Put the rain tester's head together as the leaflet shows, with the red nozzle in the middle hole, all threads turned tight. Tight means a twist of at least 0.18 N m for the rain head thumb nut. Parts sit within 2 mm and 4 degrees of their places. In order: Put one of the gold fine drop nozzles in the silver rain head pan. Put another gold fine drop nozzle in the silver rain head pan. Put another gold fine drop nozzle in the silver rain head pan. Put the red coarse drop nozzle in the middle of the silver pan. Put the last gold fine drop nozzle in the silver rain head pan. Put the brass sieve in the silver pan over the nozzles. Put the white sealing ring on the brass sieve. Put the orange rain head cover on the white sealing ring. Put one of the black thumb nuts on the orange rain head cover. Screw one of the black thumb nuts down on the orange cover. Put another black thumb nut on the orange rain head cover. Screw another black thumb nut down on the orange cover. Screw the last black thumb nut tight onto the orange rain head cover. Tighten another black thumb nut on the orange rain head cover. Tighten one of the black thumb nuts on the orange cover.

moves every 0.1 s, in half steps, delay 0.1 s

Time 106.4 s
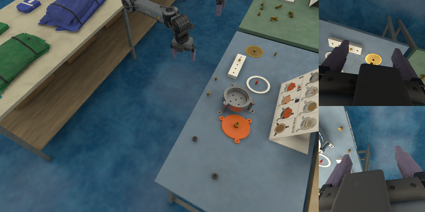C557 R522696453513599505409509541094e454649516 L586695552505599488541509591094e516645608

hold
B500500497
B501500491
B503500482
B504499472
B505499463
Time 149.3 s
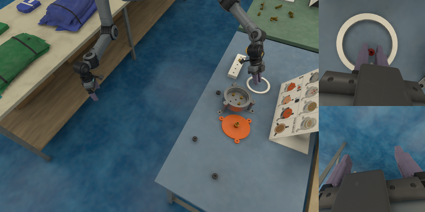C557 R385756441511599492489509599094e405708532 L640755453528588463420500440013e595675548

hold
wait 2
L499474499
L494448494
L477432477500502500500
L456430459500506500500
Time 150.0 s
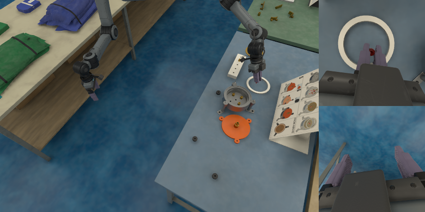C557 R385756441511599492489509599094e405708532 L639747452528588463420500440013e596673549

L438440446501508501500
L431452439501510501500
L428460436500510500500
L426462435500510500500
L425464436500510500500
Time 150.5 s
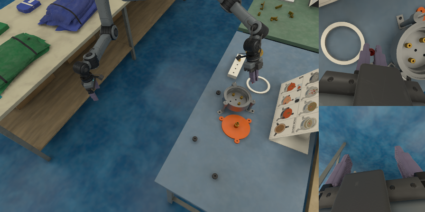C557 R385756441511599492489509599094e405708532 L621732436525588461415500447013e593674537

L426464435500510500500
L428474436500512500500
L432492441500510500500
L448526456500506500500
L465554473500504500500
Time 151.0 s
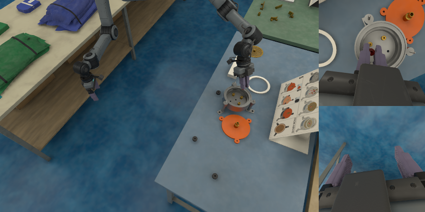C557 R385756441511599492489510599094e405708532 L601728418521589459410500455013e586677522

L483564489
L496556496499502501500
L501532501
hold
hold
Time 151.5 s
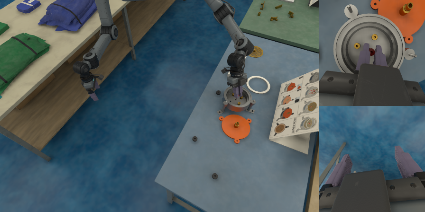C557 R385756441511599492489509599094e405708532 L598739416520589458410500457013e584680523

L501500499
hold
L500502500
L500508500
L500516500499500499500
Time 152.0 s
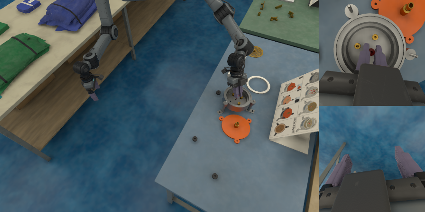C557 R385756441511599492489509599094e405708532 L599740416520589458410500457013e583680523

L500518500
L500518500
L500516500
L500516500
L499516501
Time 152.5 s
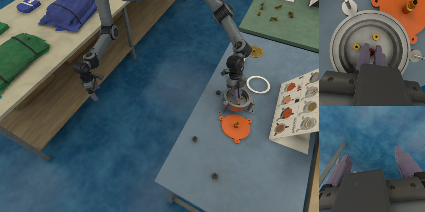C557 R385756441511599492489509599094e405708532 L599745416520588457410500457013e583681523

L499516501
L500510500
hold
hold
L500502500500500500510
L500502500500500500508
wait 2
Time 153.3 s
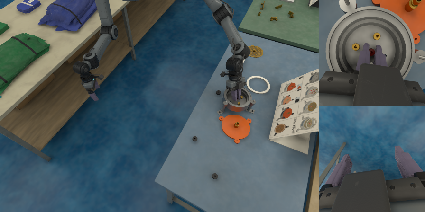C557 R385756441511599492489509599094e405708532 L598747416520588457410500457013e583681524

hold
hold
hold
hold
L500472500e510490499
L501440501
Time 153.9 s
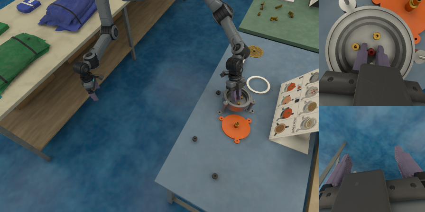C557 R385756441511599492489509599094e405709532 L598743416520588457410500457021e583680524

L504414504
L506406517
L513422547503502500500
L521448575503504500503
L527482595503504500500
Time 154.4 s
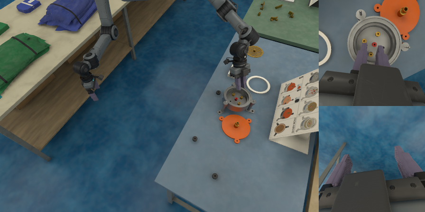C557 R385756441511599492489510599094e405709531 L601724426520588457409500458021e590676529

L527510603503504503505
L527524603503506503500
L526526602503506500507
L527524600503504500500
L527526600501504501500
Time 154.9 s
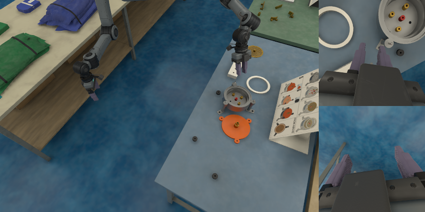C557 R385756441511599492489509599094e405709531 L609729455517589459407501462028e597673557

L527526600501506501500
L527526603503506500503
L527526603503504500500
L526526602501504501500
L527526600501504501500
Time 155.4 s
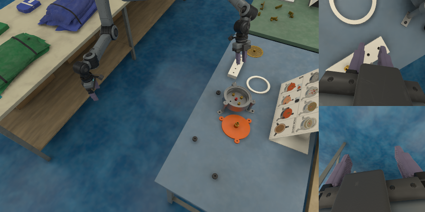C557 R385756441511599492489509599094e405709531 L616736483514590459406500467031e590673584

L527526598503504500503
L524524586503504500500
L518518569
L510510538500502500500
L503504511
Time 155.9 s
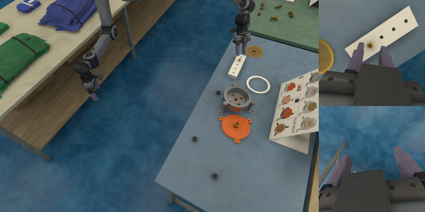C557 R385756441511599492489509599094e405709532 L621741504513591460405500470034e582673599

hold
hold
L500514494
L504528487
L504536482
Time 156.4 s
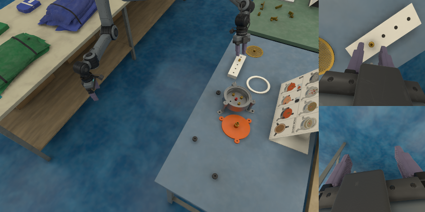C557 R385756441511599492489509599094e405709532 L622745502513591460405500470034e582674597

L504538482
L504530487
L503520492
hold
hold
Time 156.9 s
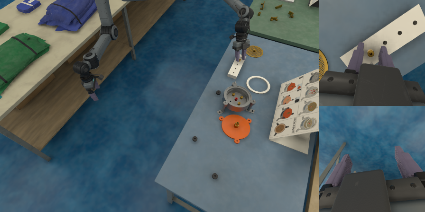C557 R385756441511599492489509599094e405709532 L623751499513591460405500470034e582676594

L500500500500500500466
hold
hold
hold
hold
hold
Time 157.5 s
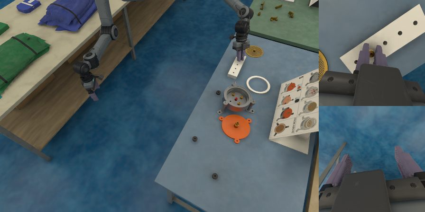C557 R385756441511599492489509599094e405709532 L623751499513591460405500470014e582676594

hold
hold
L500482500
L500464500496500499500
L503458497484500493500
L501460490473498490500
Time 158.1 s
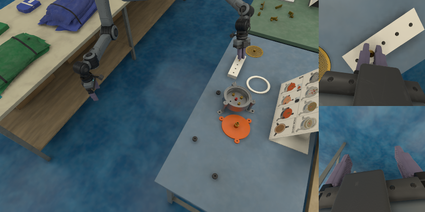C557 R386756441511599492489509599094e405709532 L623744498516587452405501470013e580676597

L491460472472490492500
L487458451476478496500
L482462434484470504500
L474470426493466510500
L473476425499466510500
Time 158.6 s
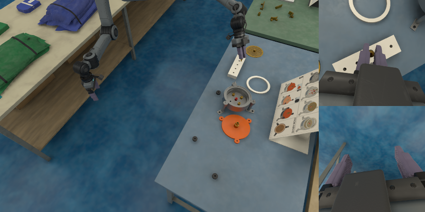C557 R385756441511599492489509599094e405709532 L619735485527579445413494450013e574684594

L473478425500466511500
L473478425501464513500
L472480424501464513500
L473478422500464511500
L472478424499464510500
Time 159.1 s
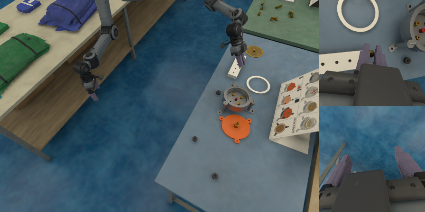C557 R385756441511599492489509599094e405709532 L611729464535582455436486424013e577693568

L472478424500464508500
L472478421499464507500e448532369
L470476419497464506500e432528381
L467478422497464506500e446512404
L469478424497464506500e480490421
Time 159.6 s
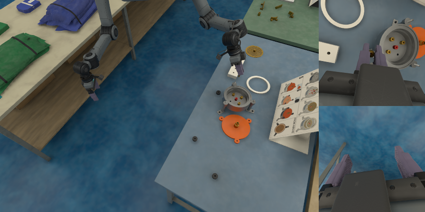C557 R385756441510599492489509599094e405709532 L603723442542585468467481407013e564700535

L472478424496462504500e501474428
L473478422494462503500e508466426
L472486424496464504500e507460425
L470508428503468506500e500454421
L473534436511470506500
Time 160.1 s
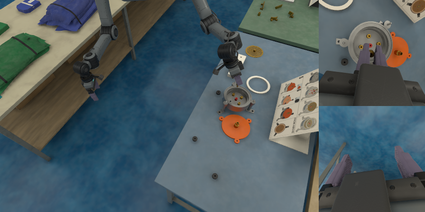C557 R385756441511599492489509599094e405708532 L595719420548586483502479402013e564689514

L482558459517480506500
L489572483521490510500
L493576499521498510500
L494562503518500507500
L497536503510500504500
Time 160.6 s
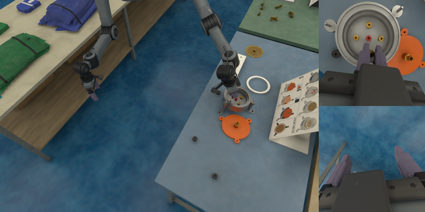C557 R385756441511599492489509599094e405709532 L592737415543590505514499401013e561680499

hold
hold
hold
L500508500
L501518501
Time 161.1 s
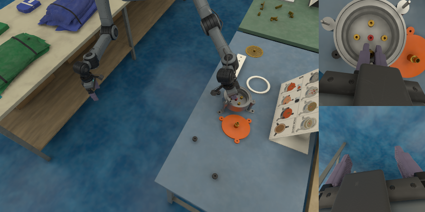C557 R385756441511599492489509599094e405708532 L592739415542590506514500401013e561679499

L501520501
L500516500
L499514499
L499516499
L499516501
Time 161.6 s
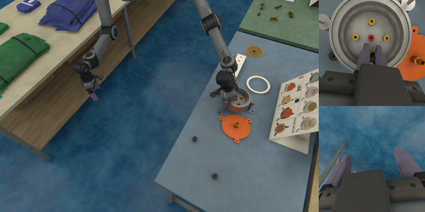C557 R385756441511599492489509599094e405708532 L592744415542590506514500401013e561679499

L500514500
L500510500
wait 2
L499502501500500500510
L499502501501500501507
hold
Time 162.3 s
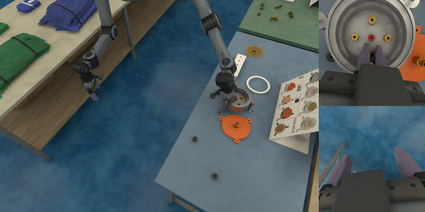C557 R385756441511599492489509599094e405708532 L592746415542590506514500401013e561679498

hold
L500500500
hold
hold
hold
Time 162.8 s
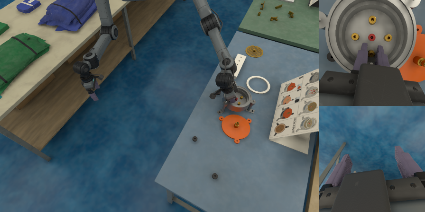C557 R385756441511599492489509599094e405708532 L592746415542591506514500401020e561679498

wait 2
L500470500
L501440501
L507418510500502500500e504510510
L514410525500504500500e499518518
L528432554500508500500e494538540
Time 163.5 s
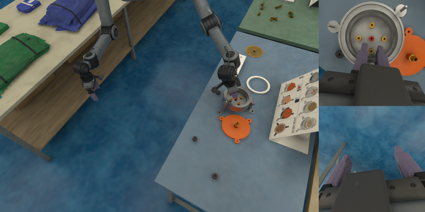C557 R385756441511599492489509599094e405709532 L593729418542591505512500401020e561682501

L541466581501510501503
L551496596503512500500
L552514598501512499504
L551524596500512500500
L550524595501514501505
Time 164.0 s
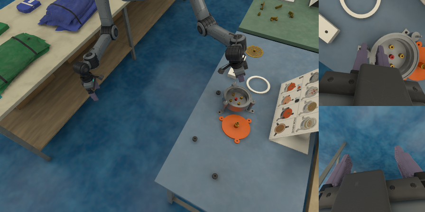C557 R385756441511599492489509599094e405709531 L608728445541591499499499400026e560696521

L550522595501514499500
L550522595501512499500e494526565
L550524595500512500500e493520561
L550522592500512500503
L551522593501512499500
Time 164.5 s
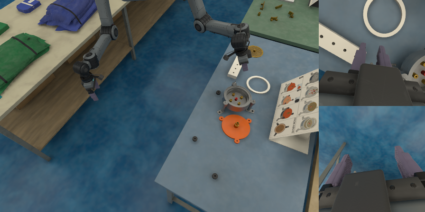C557 R385756441511599492489509599094e405709531 L620734469542591494487499401029e558703540

L550522595500512500500
L550522595500514500500
L550522592500514500503e514496585
R500500500 L551522593501512499500e518488592
L550522595500512497500e524478598
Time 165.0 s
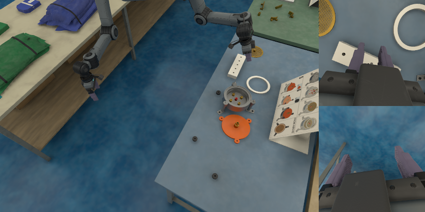C557 R385756441511599492489509599094e405708531 L634740495541591489475500403032e562703563

L550522595499514499500e523470599
L550520595499514499503e514468590
L550520595499512499500e509466582
L548522590500512497500
L544520583500512497500
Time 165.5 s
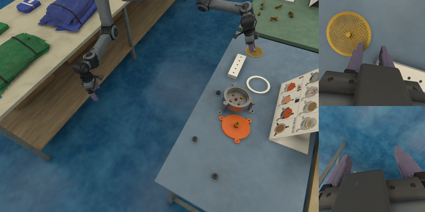C557 R385756441511599492489509599094e405709531 L648746522541590484463500407035e565694587

L535516569500510500500
L520508540
L506502511
hold
hold
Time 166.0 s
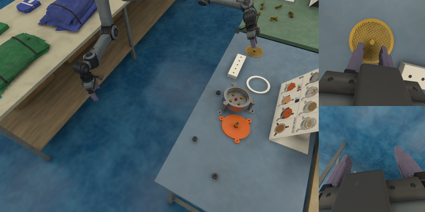C557 R385756441511599492489509599094e405709531 L653748531540590482459500409035e566691592

hold
hold
L506514497
L513528493
L517536492500500497500
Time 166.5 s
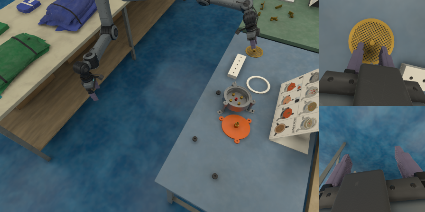C557 R385756441511599492489509599094e405709532 L655752530540590482459500409035e567691591

L517538492
L513530493
L508518494
L503508497
L500502500
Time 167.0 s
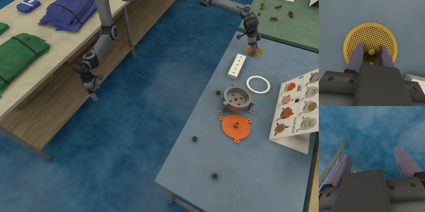C557 R385756441511599492489509599094e405709532 L657758529541589482459500409035e568691590

hold
L500500500500500500465
L500500500
hold
hold
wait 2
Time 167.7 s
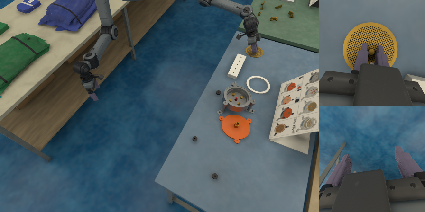C557 R385756441511599492489509599094e405709532 L657758529541589482459500409013e568691590

hold
hold
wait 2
L499474499
L496448493500502500500
L484436467501506501500
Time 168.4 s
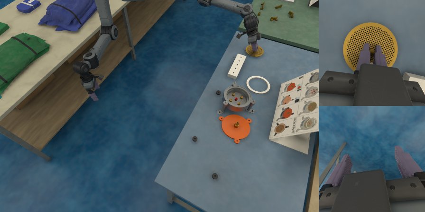C557 R385756441511599492489509599094e405709532 L657753528541589482458500409013e568691590

L470436439500510503500
L462446419500514503500
L456462411501516501500
L453472408501516501500
L452474407501516501500e521502450
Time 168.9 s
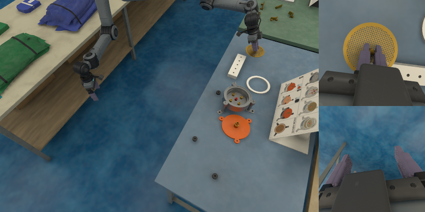C557 R385756441511599492489509599094e405709531 L646740507537590477447501415013e572694579

L453474408501516501500
L453472408500518503500e531490452
L453474408499518501500e549470465
L455474410500516500500e565452472
L453474411499516501500e568442466
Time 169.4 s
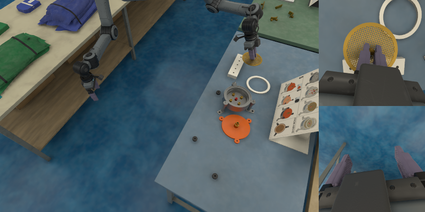C557 R385756441511599492489509599094e405709531 L633733482533590473434501425013e583688568

L452474410499516501500e565436458
L450476408499516501500e562430449
L452474407499518501500e557428441
L453474408499518501500e545430432
L450474408499516501500e531440424
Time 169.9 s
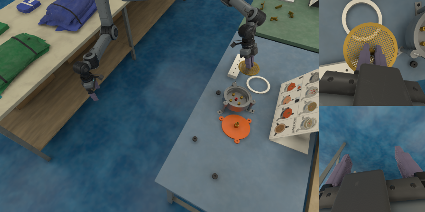C557 R385756441511599492489509599094e405709532 L618725454527590467422501437013e599669552

L452474410499516501500e513462422
L455474410497516500500e497480421
L453474408499516499500e483498418
L452476410499518499500
L452488412497516500500
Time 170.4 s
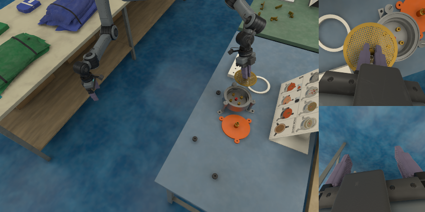C557 R385756441511599492489509599094e405709532 L606719431522590463414500449013e597665530

L458506418497514500500
L467534439499512499500
L479556462499508499500
L490564484
L497558497
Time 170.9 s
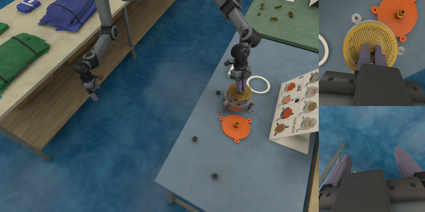C557 R385756441511599492489509599094e405709532 L598731416519590460410500457013e589670519

L501534501
hold
hold
L501500501
hold
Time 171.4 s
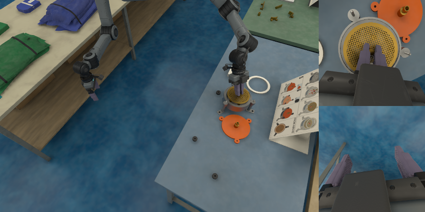C557 R385756441511599492489509599094e405709531 L599734416519590460410500457013e589671520

hold
L500508500
L500516500
L499518501
L500516500499500499500
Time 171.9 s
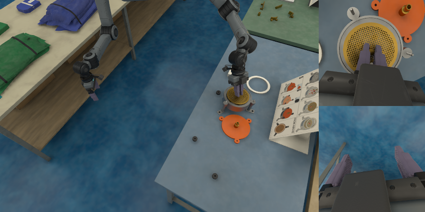C557 R385756441511599492489509599094e405709531 L599736417519590460410500457013e588672520

L500514500
L499514499
L499514499
L500512500
L501506501
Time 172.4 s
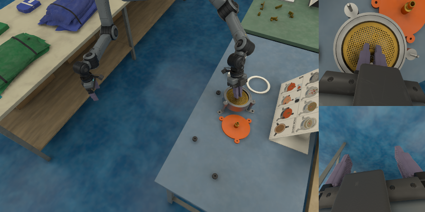C557 R385756441511599492489509599094e405709531 L598741416520589459410500457013e588673521

hold
L500502500
hold
L500504500500500500513
hold
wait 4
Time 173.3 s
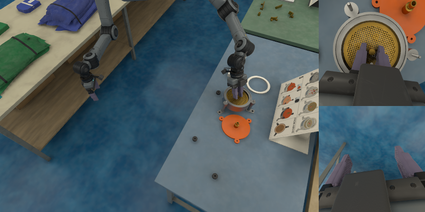C557 R385756441511599492489509599094e405709531 L599741417520589459410500457026e588673521

hold
hold
L499472501
L506446506
L534442525500496500500
L561456549500494500503
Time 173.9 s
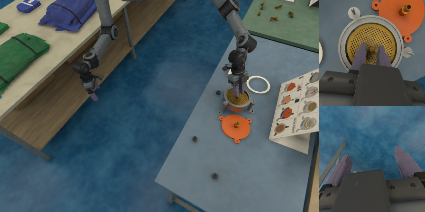C557 R385756441511599492489510599094e405709531 L603731421521589459411500455026e591671523

L575486564500492500500
L579512568500490500504
L579522568500492500500
L581524569500492500500
L581524569500490500500
